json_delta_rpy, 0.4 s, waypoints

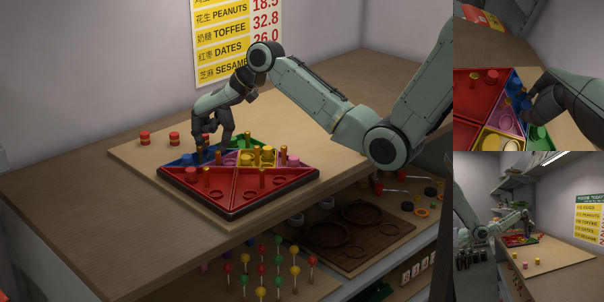R 412 513 59, 2 4 -100, 24 97 4, 14, tips 19 32 149, 21 76 151, 8 53 80, -13 50 71. Base. Camera -898 451 726, 89 2 -46, 0 -100 -4

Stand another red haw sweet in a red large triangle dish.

{"arm": {"position": {"x": 0.0, "y": -0.1, "z": 0.0}, "grip": 0.17, "thumb": {"thumb_x": -0.1, "thumb_y": -2.8, "thumb_z": 0.0}, "index": {"index_x": -1.0, "index_y": 6.0, "index_z": 0.0}, "middle": {"middle_x": 0.0, "middle_y": -2.0, "middle_z": 5.5}, "ring": {"ring_x": 0.0, "ring_y": -1.4, "ring_z": 6.7}}}
